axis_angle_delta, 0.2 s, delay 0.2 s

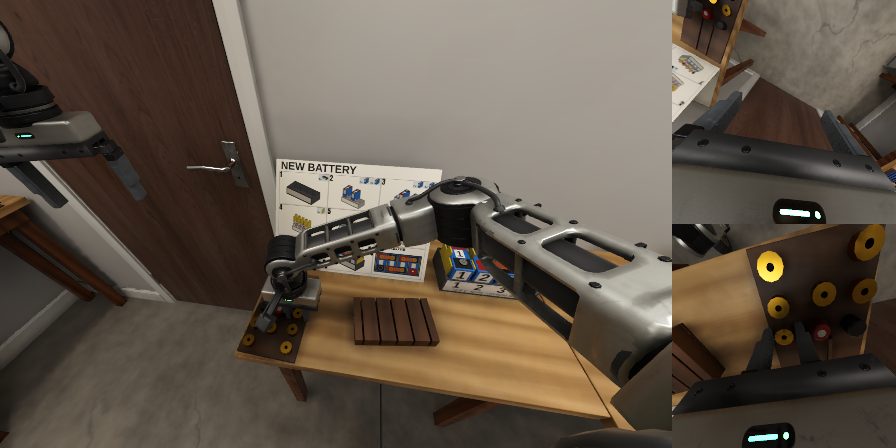R 381 30 24, 0 0 -100, 32 95 0, 30. L 490 320 322, 0 0 -100, 0 100 0, 110. Base. Camera 122 -14 535, 73 -13 -67, -17 -98 0

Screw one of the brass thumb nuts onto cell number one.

right position: 0.0 0.0 0.0; gripper: 1.3
base: 0.0 0.0 0.0
